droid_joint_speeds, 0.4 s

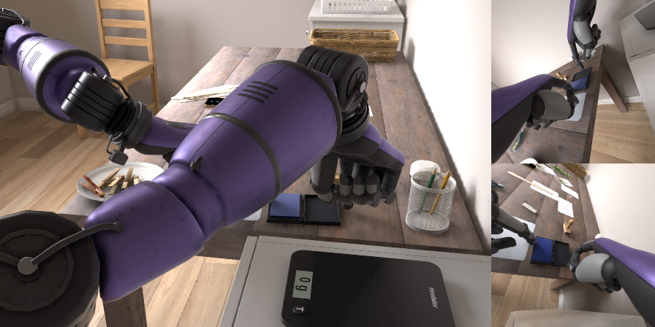R joints 50 45 -30 81 59 -75 -6, 883 -545 37, -10 -3 -99, 93 35 -11, 0, tips 58 137 166, 50 192 212, 9 70 112, -17 66 102, -39 66 96. L joints 75 -14 -94 73 22 -78 85, 754 -321 5, 20 -3 -98, -96 17 -20, 0, tips 57 -137 166, 50 -192 212, 10 -71 112, -17 -66 103, -38 -66 95. Torso joints 394. Camera 289 -1124 551, 51 75 -43, 82 -57 -1

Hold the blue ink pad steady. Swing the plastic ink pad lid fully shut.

[-0.04, 0.00, -0.01, 0.02, -0.04, 0.03, 0.03, 1.00, 0.000, 0.000, 0.000, 0.000, 0.000, 0.000, 0.000, 0.000, 0.000, 0.000, 0.000, 0.000, 0.000, 0.000, 0.000, -0.09, 0.00, 0.06, -0.03, -0.10, 0.00, -0.06, 1.00, 0.000, 0.000, 0.000, 0.000, 0.000, 0.000, 0.000, 0.000, 0.000, 0.000, 0.000, 0.000, 0.000, 0.000, 0.000, 0.000]
